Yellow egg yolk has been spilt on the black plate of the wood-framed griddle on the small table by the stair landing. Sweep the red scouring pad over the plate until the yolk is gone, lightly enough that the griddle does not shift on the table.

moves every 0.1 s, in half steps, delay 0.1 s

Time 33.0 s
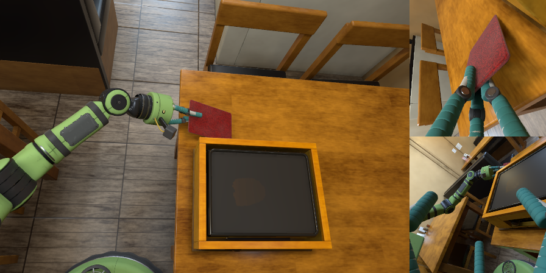C567 R574629227446507584582529550102e556654138 L521680338590542510486550415008e424651279

L501500502498500501540
L501498502500500500540
L500500500500500500525
hold
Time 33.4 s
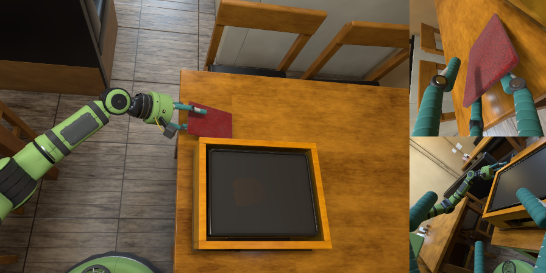C567 R574629227446507584582529550102e556654138 L521680338590542510486550414055e424651279

hold
L500500500501500502500
L498506501498500512500
L494514500498500522500
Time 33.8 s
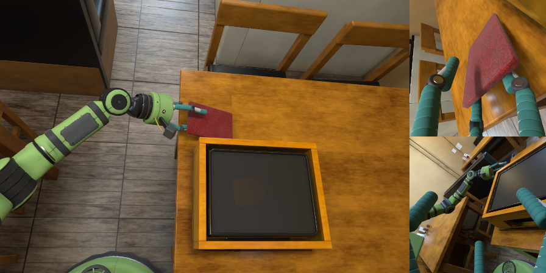C567 R574629227446507584582529550102e556654138 L521680338589544510485550414056e424650279

L492520501496500532500
L489524500496500538500
L488524503495500541500
L486524502495500541500
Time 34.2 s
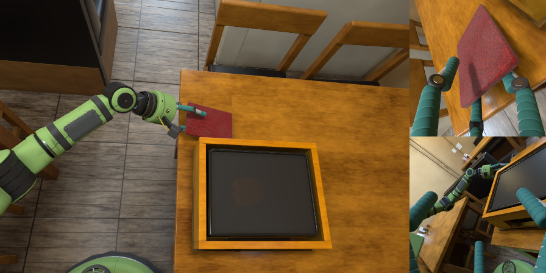C567 R574629227446507584582529550102e556654138 L520683338581558509477545414056e424647282

L477522501495500535500
L466516501496500528500
L453510502499500518500
L449500502499500509500
